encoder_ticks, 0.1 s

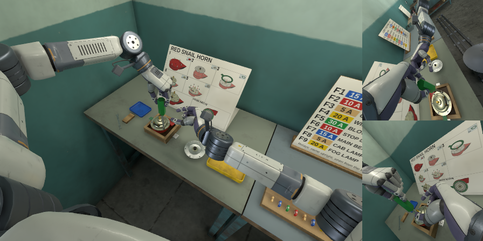R joints 54 10 -84 87 -8 -27 146, 535 236 165, -1 95 -31, 100 1 0, 23, tips 15 21 124, 15 73 125, 6 44 74, -10 40 66, -22 39 59. L joints 96 62 -104 87 129 -67 -72, 536 299 207, 0 1 -100, -7 100 1, 11, tips 15 -28 124, 15 -64 125, 7 -45 63, -10 -43 56, -22 -42 51. Torso joints 775. Base. Head 24 48. Camera 122 32 645, 61 27 -74, 41 -91 0
2661,2156,1087,3043,1952,1737,3705,23,15,21,124,15,73,125,6,44,74,-10,40,66,-22,39,59,3143,2749,860,3033,3511,1290,1229,11,15,-28,124,15,-64,125,7,-45,63,-10,-43,56,-22,-42,51,775,0,0,2048,2322,2594

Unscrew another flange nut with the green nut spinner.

2659,2156,1088,3042,1950,1738,3705,23,15,20,124,15,74,125,6,44,73,-10,40,66,-22,39,60,3198,2821,797,3164,3379,1480,1566,0,17,-47,118,18,-45,119,7,-45,63,-10,-43,56,-21,-41,52,776,0,0,2048,2320,2594
